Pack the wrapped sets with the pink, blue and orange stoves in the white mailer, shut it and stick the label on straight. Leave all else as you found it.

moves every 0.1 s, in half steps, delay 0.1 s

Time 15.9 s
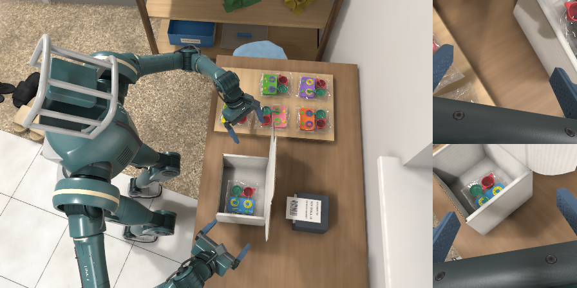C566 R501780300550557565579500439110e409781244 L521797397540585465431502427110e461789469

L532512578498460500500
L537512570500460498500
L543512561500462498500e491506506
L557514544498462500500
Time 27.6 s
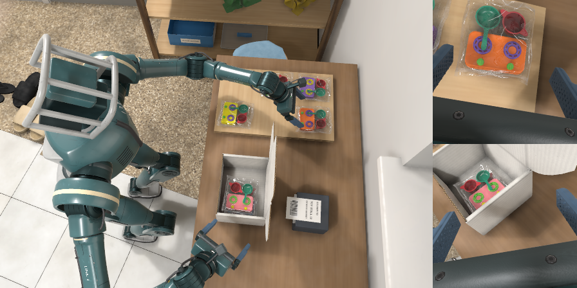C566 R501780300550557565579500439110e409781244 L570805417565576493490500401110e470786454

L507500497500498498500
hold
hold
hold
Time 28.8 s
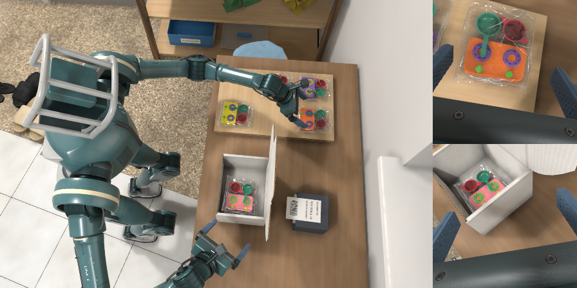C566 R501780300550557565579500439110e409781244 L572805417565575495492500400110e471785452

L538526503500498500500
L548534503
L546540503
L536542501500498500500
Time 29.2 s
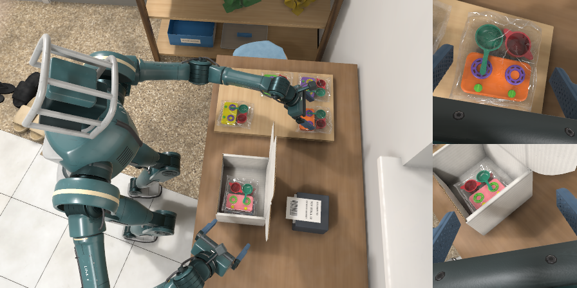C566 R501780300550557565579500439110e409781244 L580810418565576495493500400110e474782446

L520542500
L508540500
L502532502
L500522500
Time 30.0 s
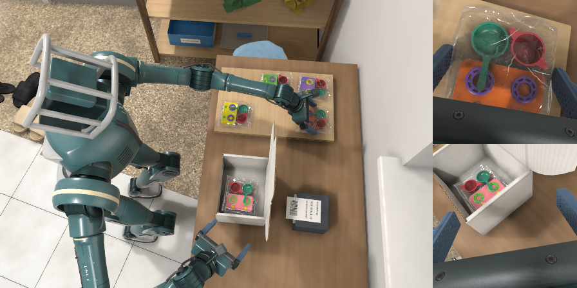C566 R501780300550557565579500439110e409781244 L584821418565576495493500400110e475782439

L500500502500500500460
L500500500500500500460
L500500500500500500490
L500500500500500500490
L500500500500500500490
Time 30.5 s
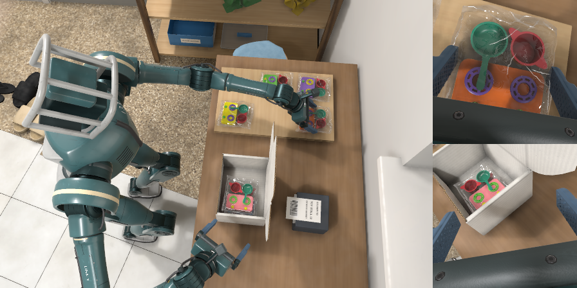C566 R501780300550557565579500439110e409781244 L584821418565576496493500400101e475782439

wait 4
L500484500
L498466500500502500500
L486448499500506500500
L468442498500512500500
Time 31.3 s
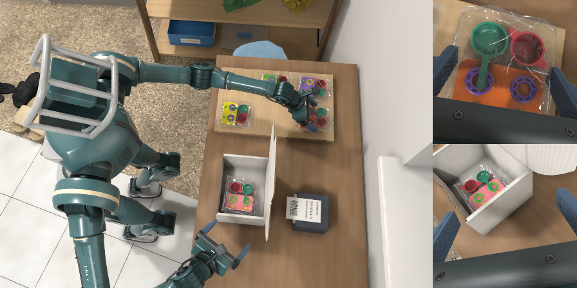C566 R501780300550557565579500439110e409781244 L583816418565576495492500400101e475781440

L442452497500522500500
L419464496500530500500
L403476497500536500500e455530595
L399478497500538502500
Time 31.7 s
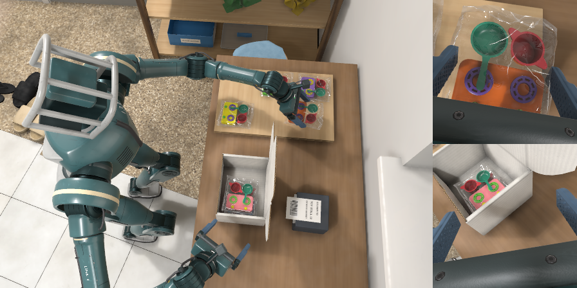C566 R501780300550557565579500439110e409781244 L570807417564575485476501403101e471785453

L395482496500540502500
L395480494498540502500
L395482494498540502500
L395480494500540502500
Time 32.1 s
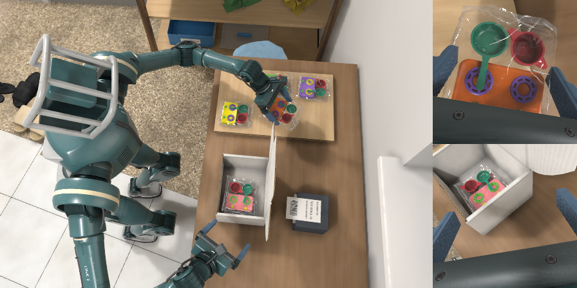C566 R501780300550557565579500439110e409782244 L549802416557575468450500413101e460789471

L398482490500540500500
L403480483500540500500
L412482462500540502500
L424480442500538502500
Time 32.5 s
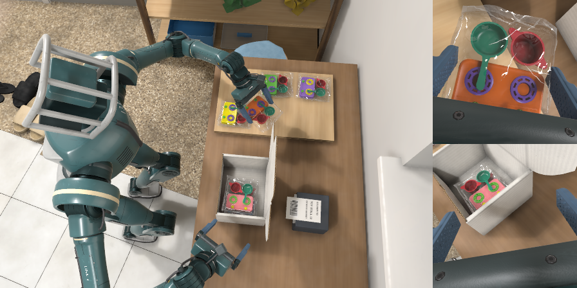C566 R501779300550557565579500439110e409782244 L529799413546575453428501430101e451789482

L433482426500538502500
L439482417498538500500
L444482412498540500500
L450486411500540500500
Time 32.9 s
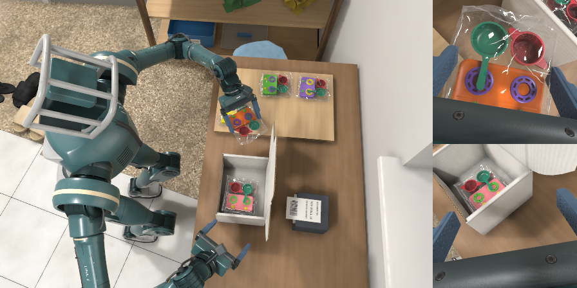C566 R501780300550557565579500439110e409781244 L515795397532575442412500452101e453789479

L465488408500538500500
L478492404500538500500
L491494400498538500500
L499498400498538500500
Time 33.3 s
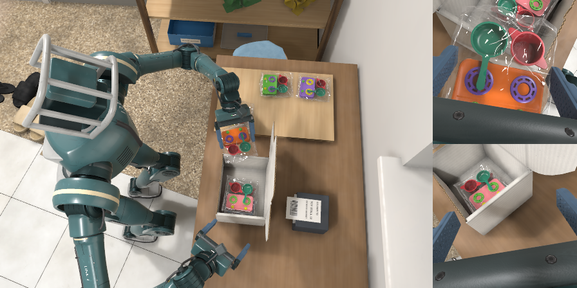C566 R501780300550557565579500439110e409781244 L509793374512576436402500482101e465788463

L503500399498536500500
L503500401500534500500e535488403
L505502403500528498500
L506504407498520498500
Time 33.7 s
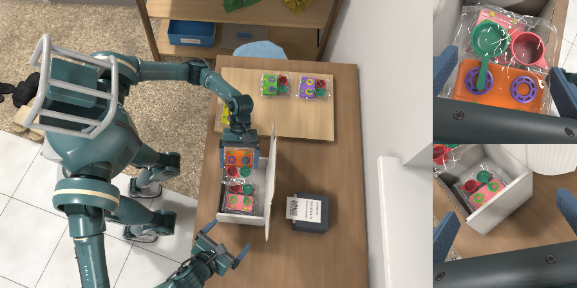C566 R501780300550557565579500439110e409781244 L509793356496576435400499505101e472786448

L508504428
L507504454500502500500
L504502478
hold
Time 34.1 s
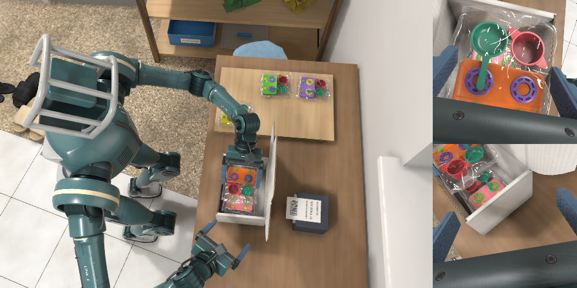C566 R501780300550557565579500439110e409781244 L511794342492576435401500512101e475783434

hold
hold
hold
L503510496
L503520493
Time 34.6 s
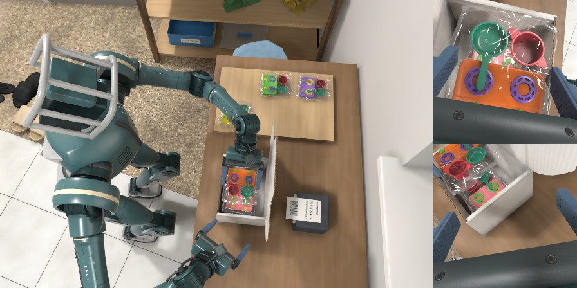C566 R501780300550557565579500439110e409781244 L511794342492576435401500512101e475783433

L504538489
L506550489498500500500
L505560493
L502558498
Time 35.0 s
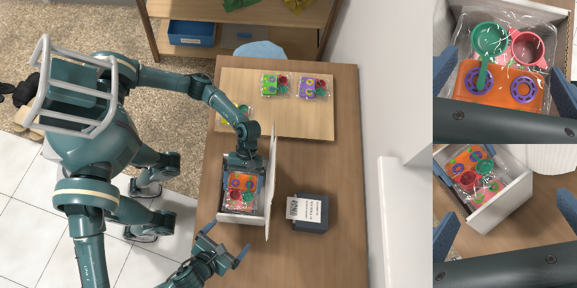C566 R501780300550557565579500439110e409781244 L512805340492575435401500512101e473788432

L500548500
L500536500
L500522500
L500514500500500500510
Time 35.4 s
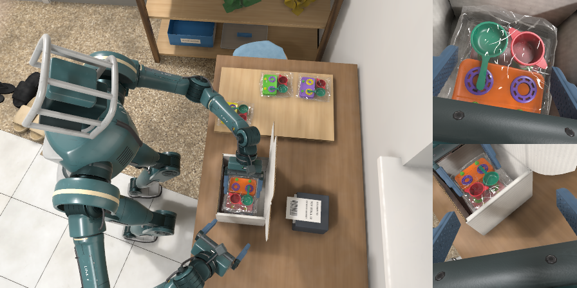C566 R501780300550557565579500439110e409781244 L512812340492575435401500512101e472791432

hold
hold
hold
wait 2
R505494493498494502465 L500484502502500500500
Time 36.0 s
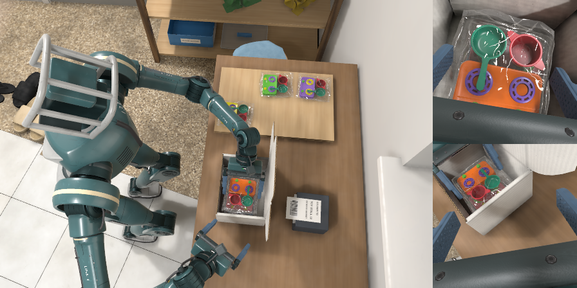C566 R501780300550557565579500439110e409781244 L512813340492575435401500512110e471792432

R513486486497490504460 L499464506502500500490
R525476476495482503460 L499438514504500499500
R533470468491474502460 L499422524506500499473e515466509
R540464463489470504460 L501422545506500499500
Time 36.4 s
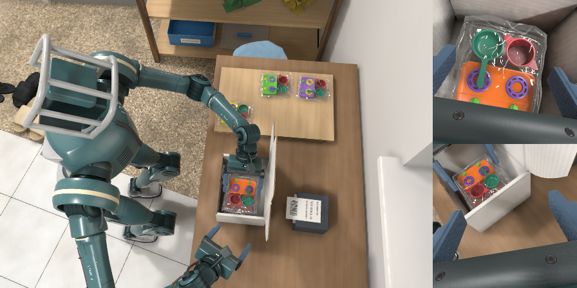C566 R504777297544559567583500445089e415781245 L512806341493576436401500512100e473788433

R544464462489468504460 L505434568506500499472
R548470471489468504460 L509446591506500499500
R555480480491468504460 L509458602506500499472
R561490491491468504465e587434547 L510462606506502499500
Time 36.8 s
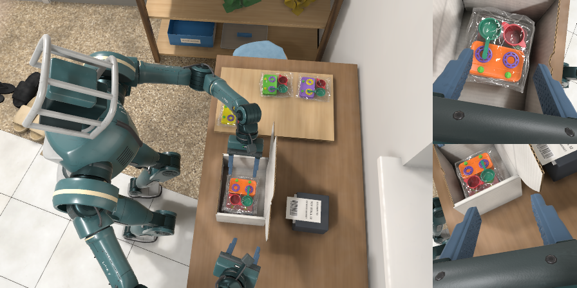C566 R513770290527566571594499466053e436776252 L512792354493579439401500511065e475781441

R560498497489472504500e572426547 L510464606506502499472
R547500497491480502500e559438544 L512460608506500499500
R533502500494486501500e541462539 L512462606506500499481
Re519482518 L515462601506500501500
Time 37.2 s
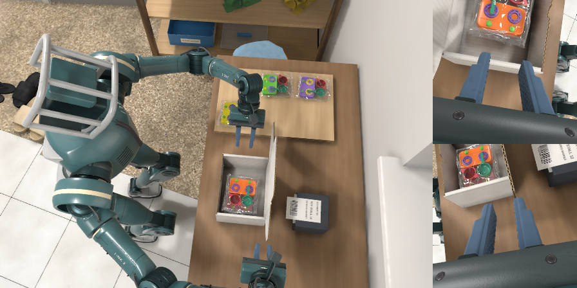C566 R524768289510571570599501486018e452762263 L514783377494582443401501511029e473777455

R506502499 L521464590508502502500
L543464563508502500500e506448513
L565470531506500499500e520440483
L585472502506500499500e531438443
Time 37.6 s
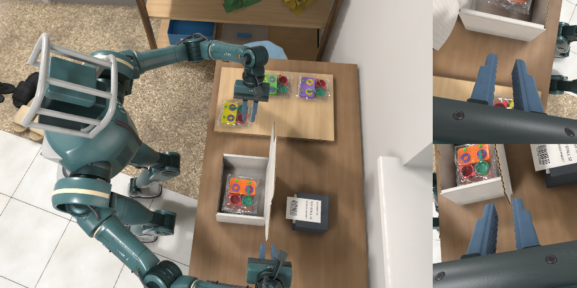C566 R526769289508572569599500488018e455760265 L521775396494585447401500512019e473766461

R500500500 L590474487506500499500
L573482482
L549488487505498497500
L526496493
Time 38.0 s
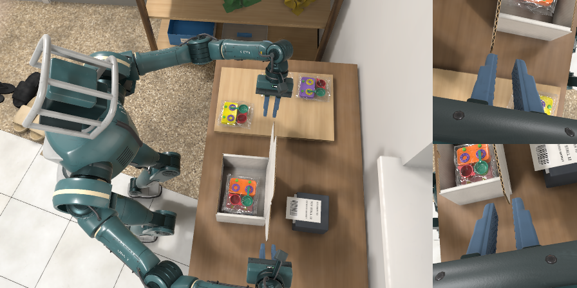C566 R526769289508572569599500488018e455760265 L537770395493586449401499512019e478755447

hold
L502502498
L500502500500500500500
hold
L500502498
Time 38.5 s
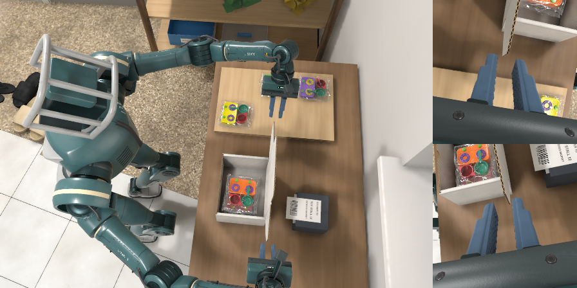C566 R526769289508572569599500488018e455760265 L539769394494587451401500512019e478754445

R501506506 L499510494
R503516515e493504493 L497522485500498500500
R505528525e490510490 L496538477500496500500
R506534532 L494550468500496500500
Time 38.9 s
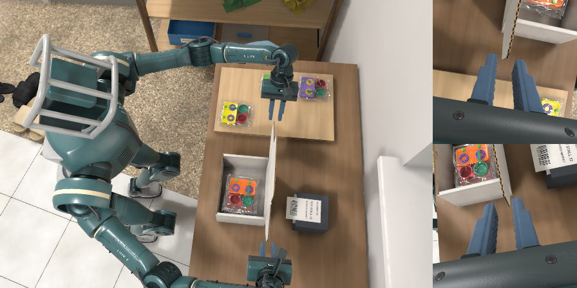C566 R527771291508572569599500488018e454761265 L539772392495587450401500511019e478755445

R506538534 L494552468
R506534532 L495546473498498500500
R503526525 L498532479
R501516516 L498520487
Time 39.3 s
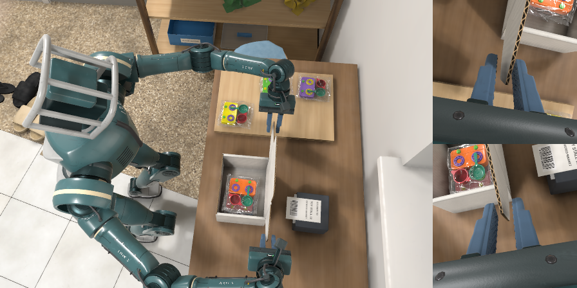C566 R528778298508572569599500488018e453766264 L538783386496587450400500509019e478762445

R500508508 L499510494
hold
R500500500
R500500498500498500482 L500500500500500500481
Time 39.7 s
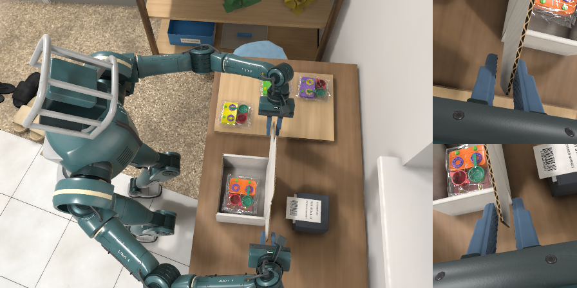C566 R528780299508572569599500488018e453767264 L538784385496586450400500509019e478764445

hold
R500500500500500500500
hold
hold
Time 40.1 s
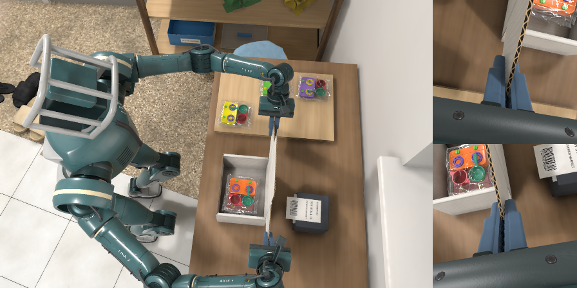C566 R528780299508572569599500489002e453767264 L538784385496586450400500509002e478764445

hold
R498500502500506500500 L496498499500494500500
R491500502500514500500 L492498500500488500500
R485500503500524500500 L486500499500478500500
R481500504498530500500 L480500500500470502500
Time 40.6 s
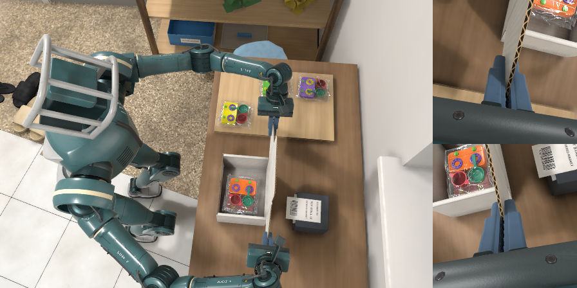C566 R527780299513572569598500482002e449770260 L537784385499587450400501502002e477766449

R476500508498536502500 L476500497502464502500
R476500510500538502500 L474500497502462502500
R475502513498540500500 L474500495502462502500
R477500514498540500500 L477500493502462500500
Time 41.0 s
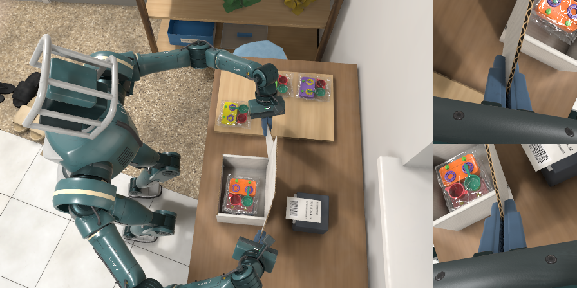C566 R522780301530571563590500457002e437772252 L532784384512586451403500476002e474770457

R479502516498540502500 L477500491502462500500
R480502517498538502500 L478500490502462502500
R480502519498538502500 L480502488502462502500
R482502519498538502500 L480502486502462502500
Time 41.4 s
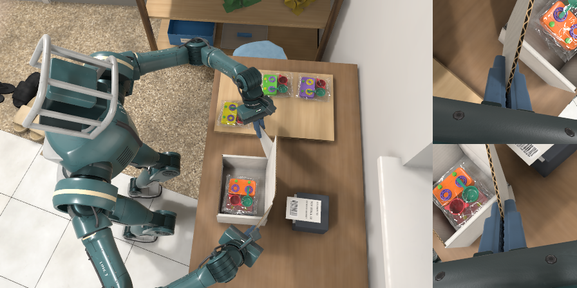C566 R518780304546571553576500435002e430772248 L528784383524586455412500453002e473771459

R484502519498540502500 L480500486502462502500
R486504520498540502500 L481500484502462502500
R488504522498540502500 L483500482502462502500
R490504522498538502500 L485502481502462502500e510502471
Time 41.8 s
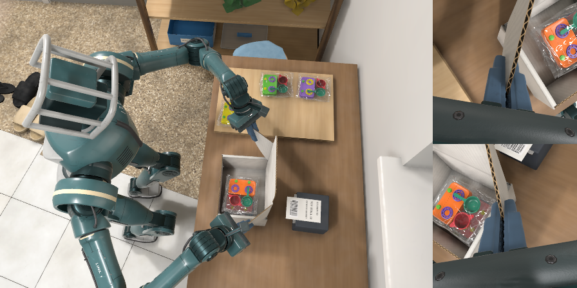C566 R514779309560571536550501414002e427770246 L523784380537586465431500428002e473771458

R491504523498538502500 L487502481502462502500
R493504523498540502529 L488502479502462502500
R494504529498540502500 L488502479501464504500
R497502536500540502500 L490502478501462504500
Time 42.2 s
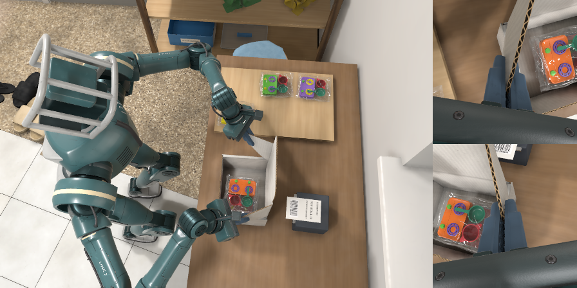C566 R512780313568572517524500403012e434771250 L521784376546586477454500411002e476771451

R499502538500536502500 L492502478502462502500
R501500537498530500500 L492504476502462502500e513480456
R502500533 L494504476502464502500e511468463
R499502528500498500500 L494506478500466500500e509468463
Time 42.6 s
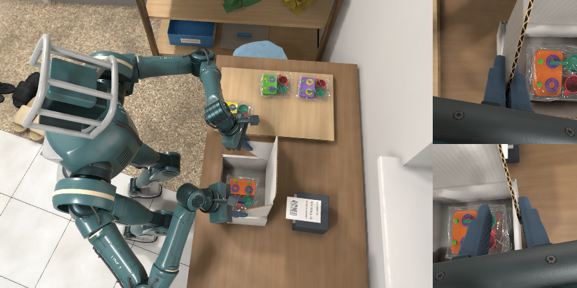C566 R511780320570572502502500400031e444772257 L519784372550586488477500403002e478768444

R492506519500486502500 L491510482499472494500e506468479
R486512511500480500500 L488516488499478485500e503472493
R478518506500478500500 L485522493496488479500e500484508
R473524505500474500500 L482528499496496471500e497502514
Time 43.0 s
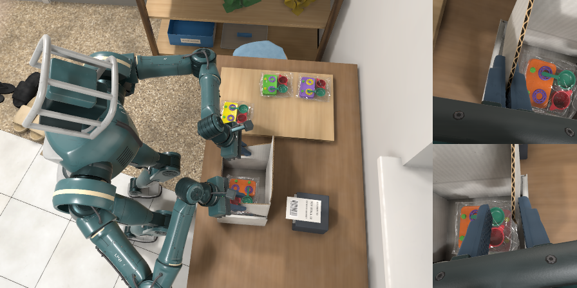C566 R509782325569572507510500401031e444774257 L517785368559581499500499400002e479761440

R471528502500472500500 L481532502496500467500e497504516
R471530501502472500500 L481534502496500467500e498496512
R475530501502474500500 L485534501498500471500e500486508
R481526502500478500500 L487528502496500477500
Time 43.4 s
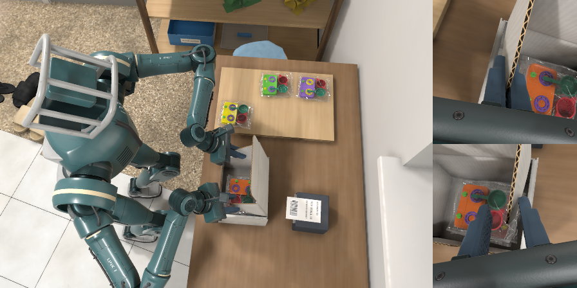C566 R504787325567572519527500404031e435774252 L514790368577564498500497400002e479761443

R488520500500484502500 L491524502499500485500e502486500
R494508499500492502507 L494516501499502496500e502476498
R489494494500496500500 Le500480502
R482480486500498500503 L497510504501504504500e498484502
